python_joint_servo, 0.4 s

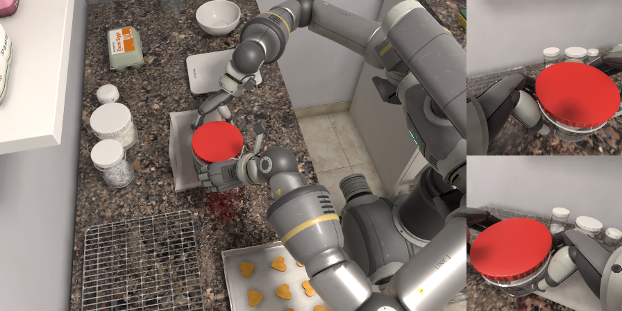R joints 105 61 -70 117 70 -56 74, 666 -140 116, 4 57 -82, 100 -6 0, 66, tips 6 0 104, 14 82 104, 3 75 105, -11 71 102, -23 73 92. L joints 118 33 -86 112 55 -62 103, 667 -49 114, 4 -57 -82, -100 -7 0, 66, tips 4 0 103, 15 -82 104, 3 -76 105, -10 -72 102, -23 -73 92. Torso joints 157. Camera 688 431 871, -6 -56 -83, -98 17 -4
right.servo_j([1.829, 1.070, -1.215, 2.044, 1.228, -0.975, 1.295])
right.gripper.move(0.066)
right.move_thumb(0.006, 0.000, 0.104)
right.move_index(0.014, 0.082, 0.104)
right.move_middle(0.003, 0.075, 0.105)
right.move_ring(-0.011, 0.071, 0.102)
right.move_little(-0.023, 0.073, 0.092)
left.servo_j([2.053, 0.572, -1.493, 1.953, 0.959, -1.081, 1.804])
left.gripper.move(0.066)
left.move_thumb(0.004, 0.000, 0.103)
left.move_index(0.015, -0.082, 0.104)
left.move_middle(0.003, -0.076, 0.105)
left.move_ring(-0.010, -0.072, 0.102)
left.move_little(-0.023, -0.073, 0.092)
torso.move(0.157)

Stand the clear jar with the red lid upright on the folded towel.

right.servo_j([1.813, 1.148, -1.194, 1.861, 1.442, -0.904, 0.978])
right.gripper.move(0.051)
right.move_thumb(0.016, 0.009, 0.106)
right.move_index(0.017, 0.073, 0.106)
right.move_middle(0.003, 0.074, 0.105)
left.servo_j([2.058, 0.317, -1.504, 1.696, 0.938, -1.066, 1.806])
left.gripper.move(0.050)
left.move_thumb(0.016, -0.011, 0.105)
left.move_index(0.016, -0.072, 0.106)
left.move_middle(0.003, -0.074, 0.105)
torso.move(0.155)
